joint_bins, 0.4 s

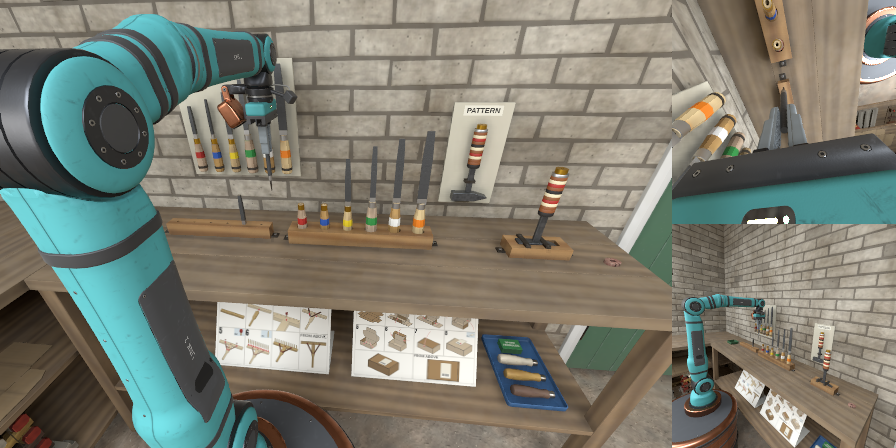R joints 24 -7 96 0 91 -90, 539 -209 286, 0 1 -100, -92 40 0, 10. Camera -296 -140 507, 83 -26 -49, -31 -95 -1

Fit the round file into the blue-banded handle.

163 132 126 128 126 93 0
